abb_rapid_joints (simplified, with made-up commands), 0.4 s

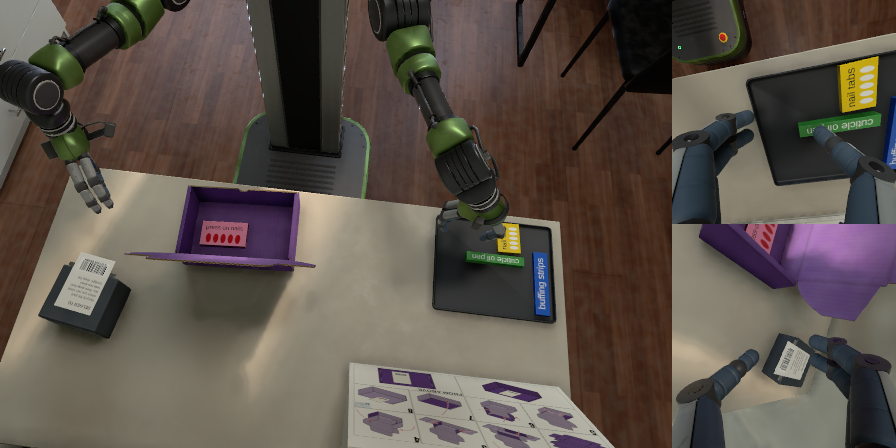R joints 20 -2 106 4 -101 -53, 513 -286 161, 58 40 -71, 59 39 71, 55, tips 0 -36 145, 12 35 147, -12 36 147. L joints 23 1 92 -32 -70 -124, 450 438 78, -3 -2 -100, 27 96 -2, 65, tips 0 41 145, 12 -41 147, -12 -41 147. Torso joints 757. Base. Camera 879 194 1034, -39 -3 -92, -12 99 2
T_ROB_R: MoveAbsJ [20.3,-2.2,106.3,4.3,-101.2,-53.3], v10, fine, tool0;
T_ROB_R: g_MoveTo 54.7;
T_ROB_R: Set_thumb [0.0,-36.3,145.3];
T_ROB_R: Set_index [11.5,35.1,146.6];
T_ROB_R: Set_middle [-11.5,35.8,146.7];
T_ROB_L: MoveAbsJ [23.2,0.8,91.8,-32.1,-70.0,-124.1], v10, fine, tool0;
T_ROB_L: g_MoveTo 65.1;
T_ROB_L: Set_thumb [0.0,41.5,145.2];
T_ROB_L: Set_index [11.5,-40.5,146.8];
T_ROB_L: Set_middle [-11.5,-41.0,147.1];
Set_torso [757.2];
Set_base [0.0,0.0,0.0];

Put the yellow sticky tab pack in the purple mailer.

T_ROB_R: g_MoveTo 54.8;
T_ROB_R: Set_thumb [0.0,-36.6,145.3];
T_ROB_R: Set_index [11.5,35.3,146.6];
T_ROB_R: Set_middle [-11.5,35.7,146.8];
T_ROB_L: MoveAbsJ [35.8,8.3,80.9,-34.6,-67.2,-118.8], v300, fine, tool0;
T_ROB_L: g_MoveTo 65.3;
T_ROB_L: Set_thumb [0.0,41.8,145.2];
T_ROB_L: Set_index [11.5,-40.3,146.9];
